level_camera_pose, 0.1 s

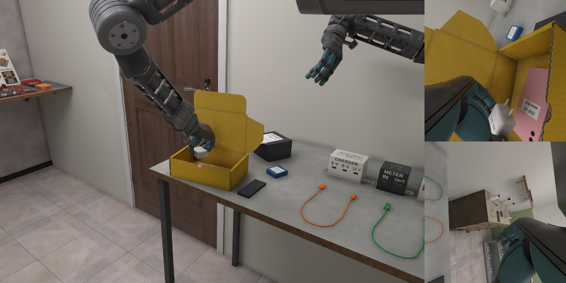R 304 183 957, -58 81 -5, 1 -6 -100, 96, tips 15 -12 123, 21 106 124, 4 106 125, -13 107 122. L -46 454 1040, -24 86 44, -88 0 -47, 35, tips 15 -21 124, 21 -71 126, 4 -71 125, -13 -65 122. Base. Camera 539, 0 37 93, 100 0 0
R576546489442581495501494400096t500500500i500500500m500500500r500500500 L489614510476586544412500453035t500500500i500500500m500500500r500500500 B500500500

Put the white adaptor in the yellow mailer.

L489621510476586544412500452020t501479495i500513497m500507497r500501500
